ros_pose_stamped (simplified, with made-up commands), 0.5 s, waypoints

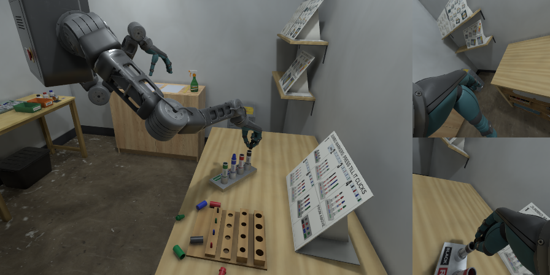R 605 -436 160, 5 -2 -100, 93 -35 6, 7, tips 15 36 124, 24 57 125, 6 58 125, -10 42 56. L 454 70 420, 0 0 -100, -100 0 0, 96, tips 15 12 123, 21 -106 124, 4 -106 125, -13 -107 122. Camera -189 -1026 669, 59 67 -44, 76 -65 2
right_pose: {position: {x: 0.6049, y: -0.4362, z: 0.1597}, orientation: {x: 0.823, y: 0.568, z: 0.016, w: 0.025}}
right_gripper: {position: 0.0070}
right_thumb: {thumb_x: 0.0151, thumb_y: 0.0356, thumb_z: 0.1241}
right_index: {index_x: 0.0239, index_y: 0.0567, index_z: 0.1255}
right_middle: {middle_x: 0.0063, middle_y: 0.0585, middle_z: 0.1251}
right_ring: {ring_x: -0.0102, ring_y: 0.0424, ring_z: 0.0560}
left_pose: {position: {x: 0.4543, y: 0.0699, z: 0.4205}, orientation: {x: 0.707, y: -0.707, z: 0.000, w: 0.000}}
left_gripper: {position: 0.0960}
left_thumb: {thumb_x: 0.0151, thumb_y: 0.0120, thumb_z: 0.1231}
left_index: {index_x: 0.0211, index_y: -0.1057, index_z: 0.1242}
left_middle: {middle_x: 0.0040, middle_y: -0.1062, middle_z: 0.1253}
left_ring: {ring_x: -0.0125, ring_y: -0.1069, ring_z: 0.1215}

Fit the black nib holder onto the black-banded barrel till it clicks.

right_pose: {position: {x: 0.6027, y: -0.4329, z: 0.1520}, orientation: {x: 0.823, y: 0.567, z: 0.016, w: 0.025}}
right_gripper: {position: 0.0000}
right_thumb: {thumb_x: 0.0163, thumb_y: 0.0485, thumb_z: 0.1200}
right_index: {index_x: 0.0224, index_y: 0.0499, index_z: 0.1231}
right_middle: {middle_x: 0.0056, middle_y: 0.0524, middle_z: 0.1220}
right_ring: {ring_x: -0.0102, ring_y: 0.0420, ring_z: 0.0566}
left_pose: {position: {x: 0.4545, y: 0.0692, z: 0.4206}, orientation: {x: 0.707, y: -0.707, z: 0.000, w: 0.000}}
